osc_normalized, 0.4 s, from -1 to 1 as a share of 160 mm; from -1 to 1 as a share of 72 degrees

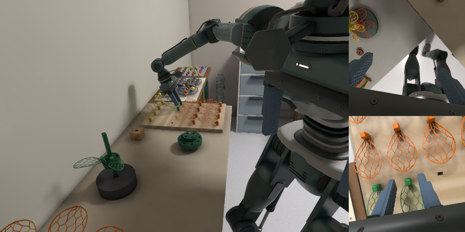R 221 -607 53, -34 19 -92, 53 85 -2, 37. L 311 236 345, 0 0 -100, -1 -100 0, 110. Base. Camera 512 404 518, -23 -86 -46, -95 30 -9

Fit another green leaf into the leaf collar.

[-0.002, 0.003, -0.123, 0.003, -0.002, 0.000, 0.68, 0.000, 0.000, 0.000, 0.000, 0.000, 0.000, -1.00, 0.000, 0.000, 0.000]
